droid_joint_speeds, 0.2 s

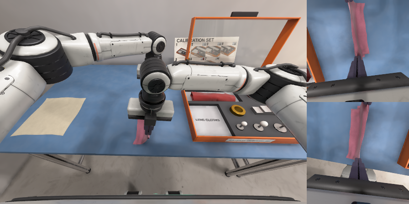R joints 86 15 -83 112 88 -92 98, 338 20 88, 0 9 -100, -2 -100 -9, 2. L joints 100 1 -105 59 103 -87 -125, 542 16 87, 0 9 -100, 1 100 9, 2. Torso joints 345. Base. Head 0 48. Camera 149 0 472, 67 0 -74, 0 -100 0

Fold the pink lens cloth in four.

[-0.13, 0.29, -0.05, 0.24, -0.14, 0.13, -0.07, 1.00, -0.09, -0.30, -0.11, -0.32, 0.02, 0.01, -0.03, 0.97, -0.001, 0.000, 0.000, 0.00, 0.00, 0.00]
